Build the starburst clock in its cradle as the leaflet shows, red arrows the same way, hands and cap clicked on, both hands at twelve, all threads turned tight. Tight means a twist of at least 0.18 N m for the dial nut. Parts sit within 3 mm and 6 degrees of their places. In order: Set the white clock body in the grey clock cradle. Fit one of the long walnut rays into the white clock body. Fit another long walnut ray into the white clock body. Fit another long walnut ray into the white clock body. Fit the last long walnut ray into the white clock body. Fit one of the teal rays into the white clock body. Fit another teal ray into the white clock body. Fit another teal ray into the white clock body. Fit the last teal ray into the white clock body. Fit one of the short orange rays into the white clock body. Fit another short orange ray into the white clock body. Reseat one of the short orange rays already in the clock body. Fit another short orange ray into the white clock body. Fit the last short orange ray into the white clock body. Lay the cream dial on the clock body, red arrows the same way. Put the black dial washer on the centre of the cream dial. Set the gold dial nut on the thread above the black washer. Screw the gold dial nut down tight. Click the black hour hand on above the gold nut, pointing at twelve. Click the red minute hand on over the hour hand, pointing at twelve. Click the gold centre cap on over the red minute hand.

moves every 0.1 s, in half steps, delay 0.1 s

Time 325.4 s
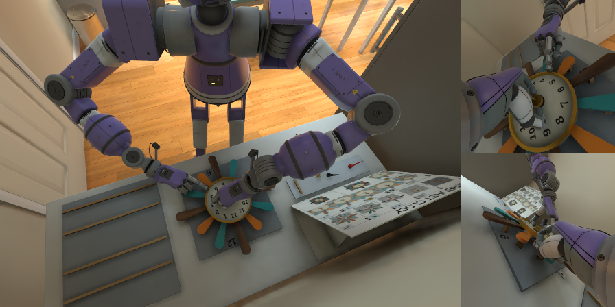C562 R473692318548585478577447464000t533578595i529610621m505540564r490537558e380631377 L506687307500600501588500547021t517478607i517428607m506457574r490460566e594609336

L504502495499420498500
L504500498498402501500
L502500499498392501500
L502500499499392498500e435570490
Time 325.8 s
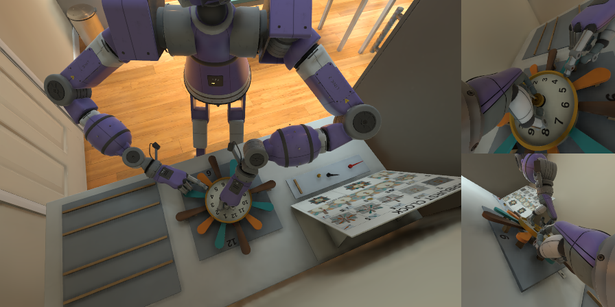C562 R473692318548585478577448464000t533578595i529610621m505540564r490537558e380631377 L507687306500600501538500592021t517478607i517428607m506457574r490460566e591626341

L500502500499392498500
L500502500499396498500e410564486
Ri500504499 L501502502499412498500
L501502502501432497500
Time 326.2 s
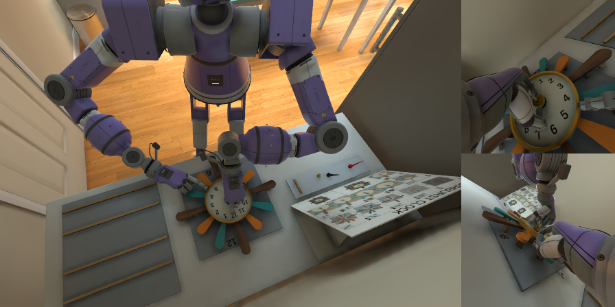C562 R473692318548585478577448464000t533578595i529610621m505540564r490537558e381631377 L507687306499600500465500594021t517478607i517428607m506457574r490460566e574639339

L498502501502442499500e444510481
L498502501502452499500e455460447
L501500497499472498500e474454453
hold
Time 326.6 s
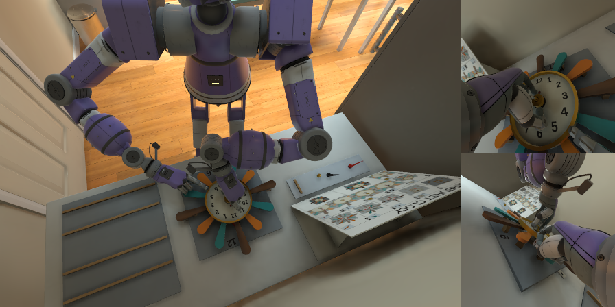C562 R473692318548585478577447464000t533578595i529610622m505540564r490537558e380631377 L506687307500600500435500576021t517478607i517428607m506457574r490460566e565635332

hold
Ri500505498
Ri500505498
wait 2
Lt501496499i501504500
Lt501495499i501505500
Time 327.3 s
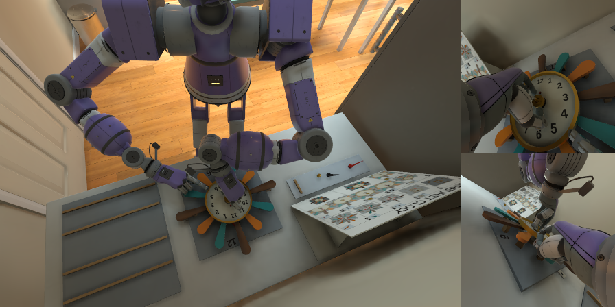C562 R473692318548585478577447464000t533578595i529610622m505540564r490537558e380631377 L507687307500600500435500576021t517478607i517428607m506457574r490460566e565635331

hold
Ri500505497 Li500505500
Lt500499500i500505500
Lt499501500i500505500
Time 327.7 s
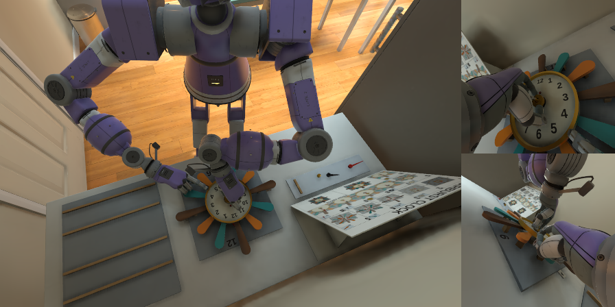C562 R473692318548585478577448464000t533578595i529610621m505540564r490537558e380631377 L507687307500600500435500576013t517474606i517434608m506457574r490460566e565635331

Ri500503499 Li500501500
Lt500496499i501504498m500500498r500500498
Lt501491497i502508495m500500497r500500497
Lt501489497i502510495m500500497
L502502499500514500500t501489496i502512494m500500497r500500497
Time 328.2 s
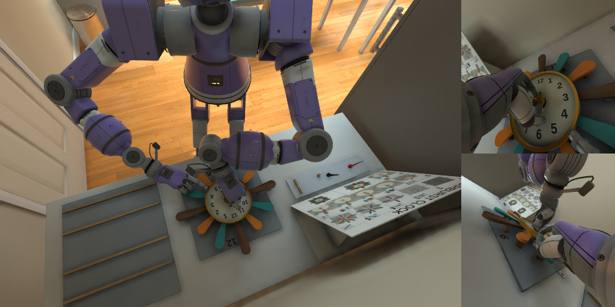C562 R473692318548585478577448464000t533578595i529610621m505540564r490537558e381631377 L507687307500600500435500576011t517472606i518436608m506457571r490460564e565635331

L501502497500554500500m500500497r500500497
Ri500503500 L503502496500590500500m500500497e572446499
L503502496501606502500i502513494m500500497r500500497
L501502497501606502500e586436514
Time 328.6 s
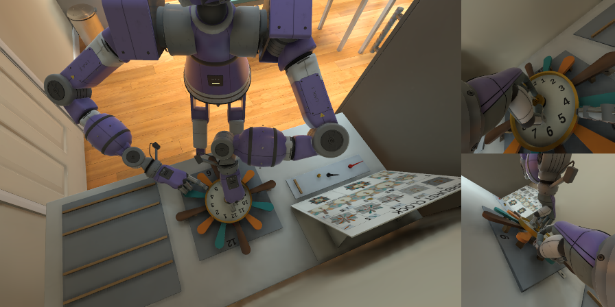C562 R473692318548585478577448464000t533578595i529610622m505540564r490537558e381631377 L507687306500600500487500599011t518472606i517435608m506457568r490460560e579626332

Ri500504499 L501502497500608500500m500500497r500499497
Ri500505498 L501504497500608500500e563432515
Ri500504498 L500504500503608501500
Ri500503498 L500504500503604501500m500499498r500499498e516416487
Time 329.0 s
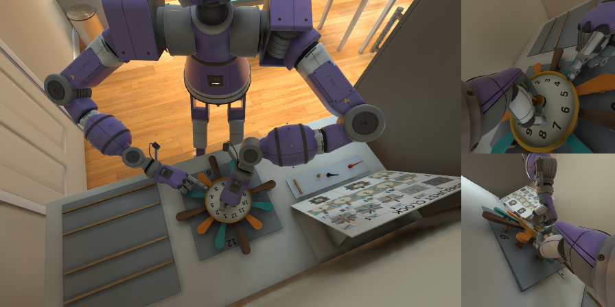C562 R473692318548585478577447464000t533578595i529610622m505540564r490537558e380631377 L506687306501600500564499577011t517472606i517435608m506457565r490459557e592611335

Ri500505498 L500504500501588502500
L499504503501576502500
L498504505503568501500
L500502500501546502500
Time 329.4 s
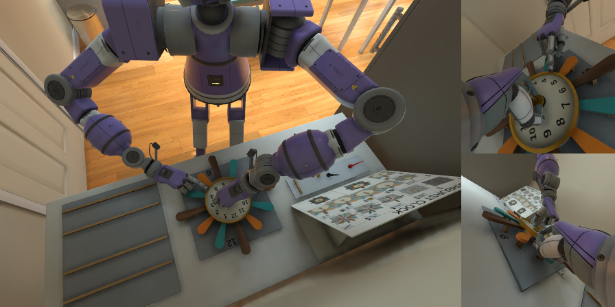C562 R473692318548585478577447465000t533578595i529609622m505540564r490537558e380631377 L506687307500600501596500527011t516472606i517435608m506456563r490458556e582588325

Ri500506497 L503502496498518501500
L503502496
R508508498
Ri500504498
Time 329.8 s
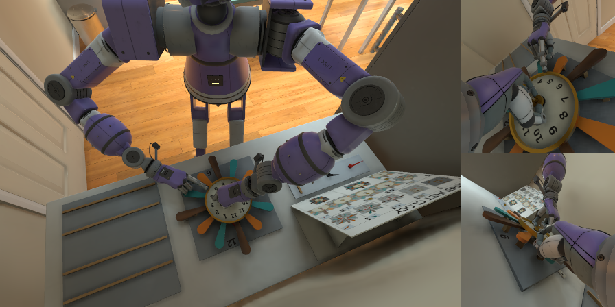C562 R473692318548585478577448464000t533578595i529610621m505540564r490537558e380631377 L506687306499600500598501519011t517472606i517435608m506456563r490458556e576582322

hold
R507510496
Ri500503499
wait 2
Ri500503500 Le508508502
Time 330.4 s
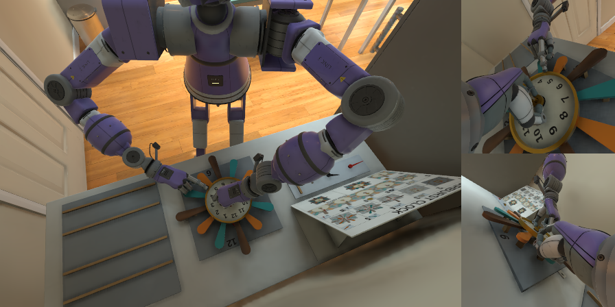C562 R473692318548585478577448464000t533578595i529610621m505540564r490537558e381631377 L506687306499600500598501519011t517472606i517435608m506456563r490458556e576582322

Le520520507
Le536536515
L502502499e547552522
Ri500505498 Le547560527
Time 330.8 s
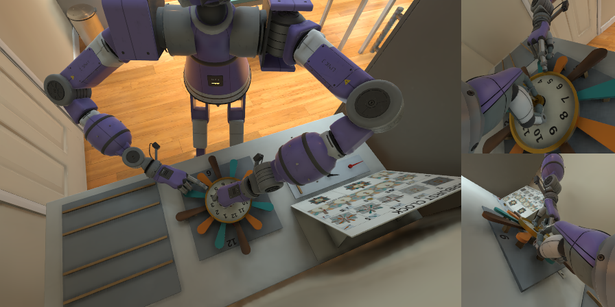C562 R473692318548585478577447465000t533578595i529609622m505540564r490537558e380631377 L506687306500600500598500519011t517472606i517435608m506456563r490458556e582589325

Le543562529
L502502499500502500500e537564530
Ri500506497 Le531562531
Le524560530
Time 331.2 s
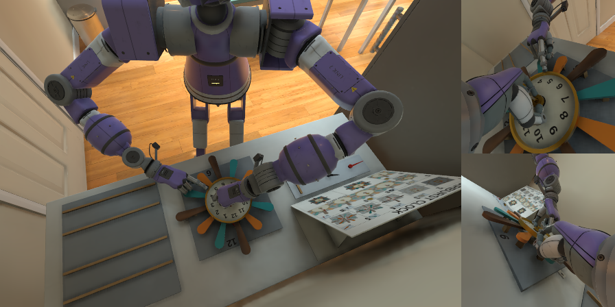C562 R473692318548585478577447465000t533578595i529610622m505540564r490537558e381631377 L506687306500600500598500518011t518472606i517435608m506456563r490458556e590603332

Le522560531
R506510499i500505498 Le516558530
L504502498e510540522
hold
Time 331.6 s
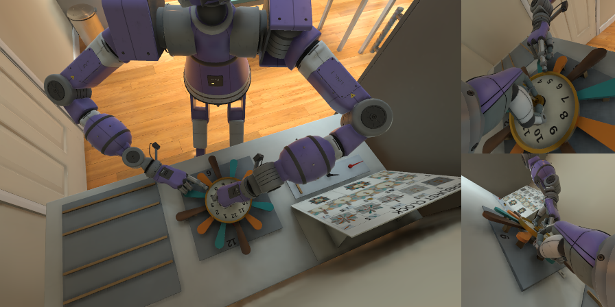C562 R473692318548585478577448464000t533578595i529611621m505540564r490537558e380631377 L506687306500600500598500518011t518472606i517435608m506456563r490458556e594614337

hold
Ri500504499
R507510496
L504502498500504500500
L504504498500530500500
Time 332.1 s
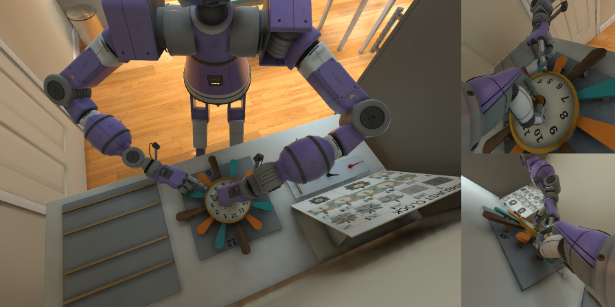C562 R473692318548585478577448464000t533578595i529611621m505540564r490537558e380631377 L506687306500600500599500517011t518472606i517435608m506456563r490458556e594614338

L504504498500560500500
L504504498500578500500
L502504499500592500500
Ri500505498 L502504499501602502500
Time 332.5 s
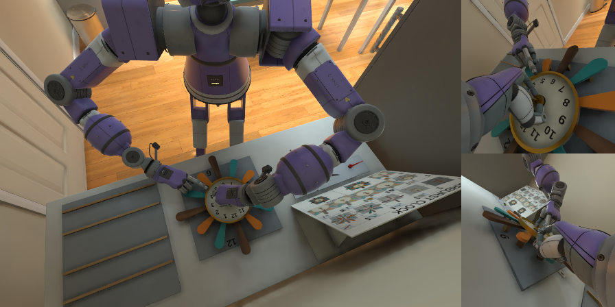C562 R473692318548585478577448464000t533578595i529610622m505540564r490537558e380631377 L506687306500600499593500464011t518472606i517435608m506456563r490458556e586616332

L502504499503606501500
L502504499500606500500t499490495m500499499r500499500e410498456
Ri500505497 L502504499500606500500
L503504501500608500500
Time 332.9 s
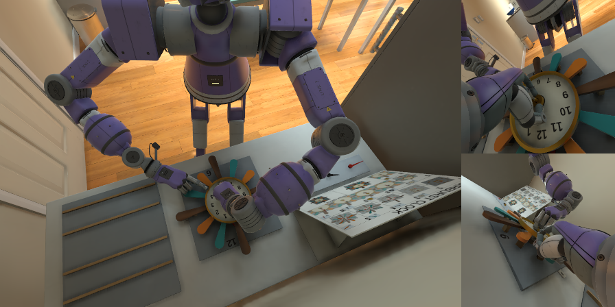C562 R473692318548585478577447465000t533578595i529610621m505540564r490537558e381631377 L506687306499600500539500408012t517472606i517435608m506455562r490457556e567617323

Ri499504498 L503504501499606498500e417488473
L503502501499606498500
Ri499503499 L503502501500608500500
L503504501500606500500e446482489
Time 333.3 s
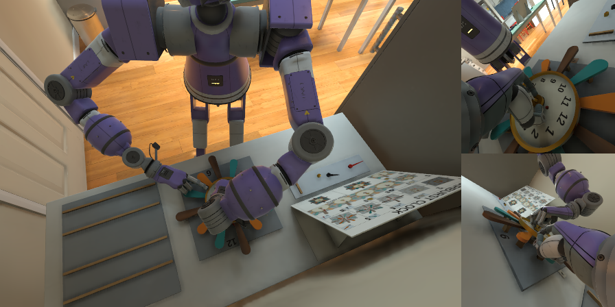C562 R473692318548585478577447465000t533578595i529611621m505540564r490537558e381631377 L506687307499600500461500408012t517472606i517435608m506455562r490457556e552615318

L503502501499606498500
Ri499502499 L504502500499594498500
L504502500500552500500
Ri499502500 L503502501500518500500
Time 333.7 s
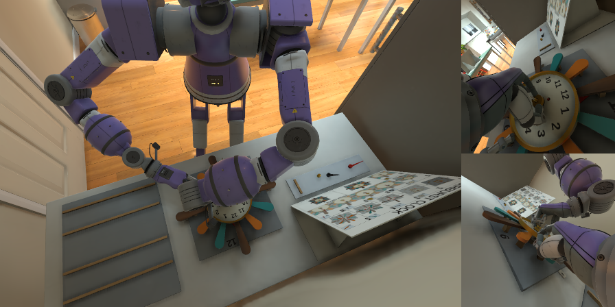C562 R473692318548585478577448465000t533578595i529611620m505540564r490537558e381631377 L506687307500600500415500448012t517472606i517435608m506455562r490457556e546611317

Ri499501500
hold
Ri499502500 Lt500493497i502509496
Ri499501500 Lt500498499i501502499
Lt500501500i500499500
Ri500502500 Lt500502500
Lt499503500i499498500
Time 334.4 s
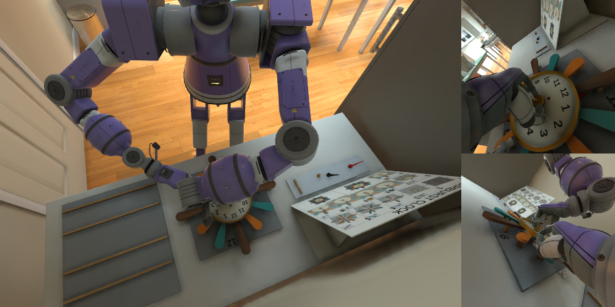C562 R473692318548585478577447465000t533578595i529610621m505540564r490537558e381631377 L506688307500600500414500449014t517473606i518434608m506455562r490457556e545611317

Lt499503500i499497500
Ri500504499 Lt499506501i499494500m500501503r500501502
Ri499502499 Lt500504500m500502507r500502506
Ri499501499 Lt500502500i500497499m500501508r500503507
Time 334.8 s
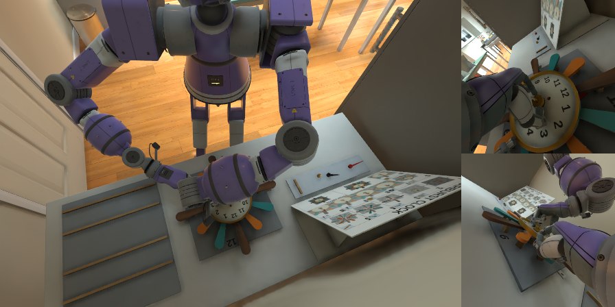C562 R473692318548585478577447465000t533578595i529609622m505540564r490537558e380631377 L506688307500600500414500449021t517479607i517429608m506456565r490458558e546611317

Ri499500499 Lm500501507r500502506
Ri499504498 L501502497500486500500t500499500m500500505r500501504
Ri499504499 L501502497500448500500r500500503e508506502
L501502497500414500500m500500502
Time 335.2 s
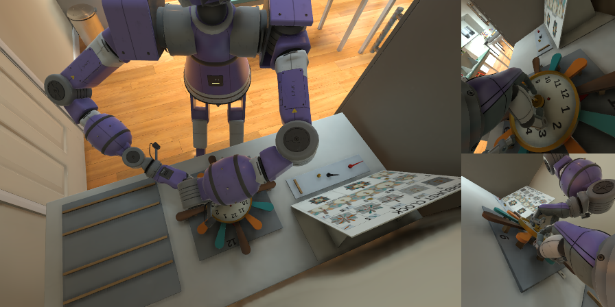C562 R473692318548585478577447465000t533578595i529610621m505540564r490537558e381631377 L506688307500600500424500435021t517478607i517428607m506457573r490460565e546612317

L503502496501398502500
L503502496501396502500e550516509
Ri500504498 L503500496500396500500
Ri500505498 L502500495500396500500
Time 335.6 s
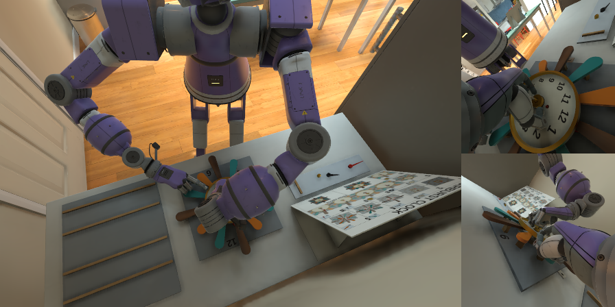C562 R473692318548585478577447465000t533578595i529610622m505540564r490537558e380631377 L506688307500600500492500400021t517478607i517428607m506457574r490460566e556615319

L503502496501396502500e582510524
Ri500503498 L504500498501398502500
Ri499504498 L504500498500396500500
L504502498498398501500e587498541
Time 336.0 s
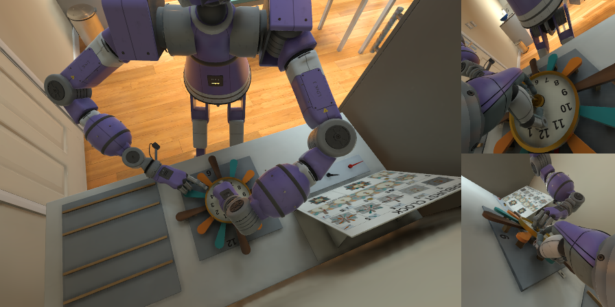C562 R473692318548585478577447465000t533578595i529610621m505540564r490537558e381631377 L506688306501600500565500424021t517478607i517428607m506457574r490460566e574617326

L504502498499396503500
L504500498499400503500
Ri499503499 L504502498498412501500e557484533
L504502500500418500500
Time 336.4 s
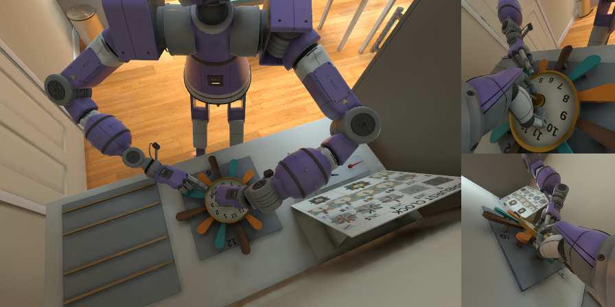C562 R473692318548585478577447465000t533578595i529610621m505540564r490537558e381631377 L506688306501600500599499489021t517478607i517428607m506457574r490460566e590615335

L503500501501424502500e535512535
Ri500503499 L501500502501422502500e529552553
L501502502501420502500e516582562
L502502499500410500500e500590562
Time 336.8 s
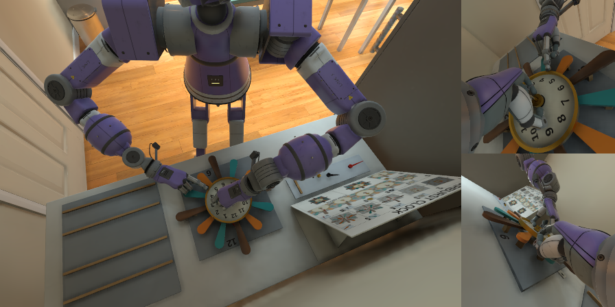C562 R473692318548585478577447465000t533578595i529610621m505540564r490537558e381631377 L506688306500600501589500545021t517478607i517428607m506457574r490460566e595624344

L505502497499400498500
L505500497497396499500
L504502498497394499500
L502500499500394500500e423574506
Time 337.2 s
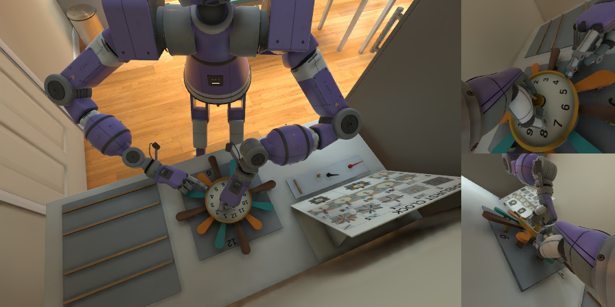C562 R473692318548585478577447465000t533578595i529610621m505540564r490537558e381631377 L507688306499600500533500594021t517478607i517428607m506457574r490460566e588641352

L501502502500394500500
L501502502499394498500e395562496
L501502502501400497500
L499502503503432496500
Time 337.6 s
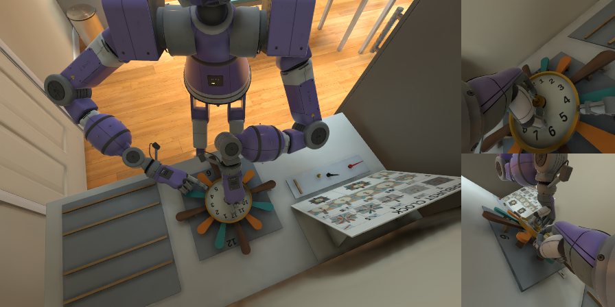C562 R473692318548585478577447464000t533578595i529610621m505540564r490537558e380631377 L507688306498600499457500590021t517478607i517428607m506457574r490460566e568654352

hold
L503502501
Ri499502500
L502502499500500500500
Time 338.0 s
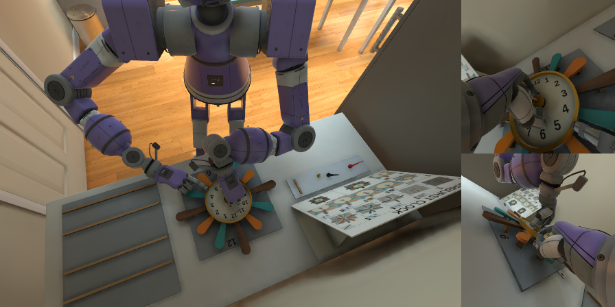C562 R473692318548585478577447465000t533578595i529610621m505540564r490537558e380631377 L507688307500600500448500585021t517478607i517428607m506457574r490460566e564655352

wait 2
Ri500504499 Lt500498500i500502500
Lt500495500i500505500
Ri500505498 L500500500
Li501505500
